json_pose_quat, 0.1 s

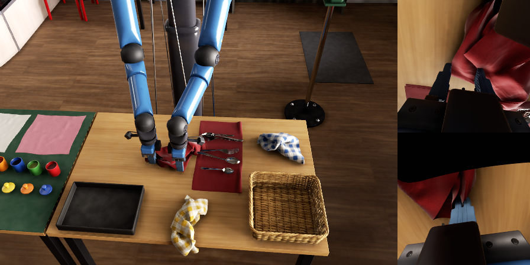R 533 -62 14, 0 1 -100, 100 0 0, 3. L 550 64 21, 0 0 -100, -100 0 0, 44. Base. Camera 1457 268 1156, -69 -9 -72, -10 99 -3
{"right": {"position": [0.533, -0.062, 0.014], "rotation": [0.000, -0.706, -0.708, -0.004], "gripper": 0.003}, "left": {"position": [0.550, 0.064, 0.021], "rotation": [0.003, 0.705, -0.709, 0.000], "gripper": 0.044}, "base": [0.000, 0.000, 0.000]}

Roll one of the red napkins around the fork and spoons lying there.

{"right": {"position": [0.533, -0.063, 0.011], "rotation": [0.001, -0.706, -0.708, -0.002], "gripper": 0.000}, "left": {"position": [0.550, 0.063, 0.017], "gripper": 0.041}}
